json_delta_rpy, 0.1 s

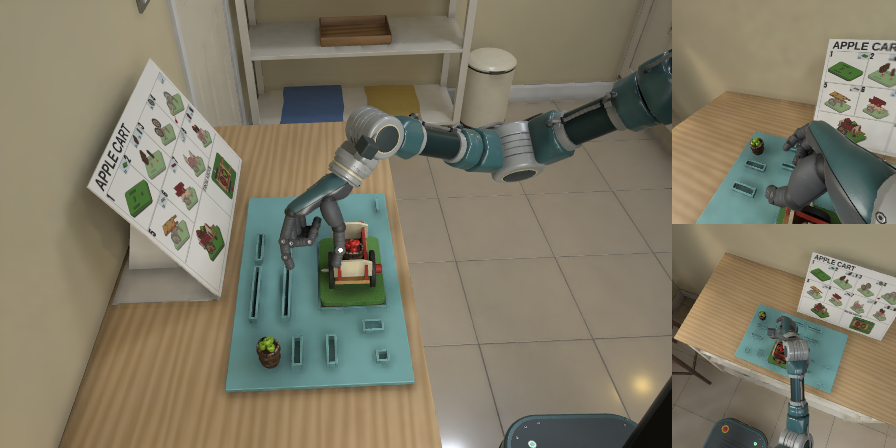R 647 -51 134, -2 59 -81, 100 3 0, 37, tips 16 11 124, 15 82 126, 6 44 74, -10 40 66, -21 39 60. Base. Camera 599 548 750, 1 -74 -67, -100 0 -2

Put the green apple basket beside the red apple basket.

{"arm": {"position": {"x": 15.2, "y": 14.9, "z": -4.0}}}
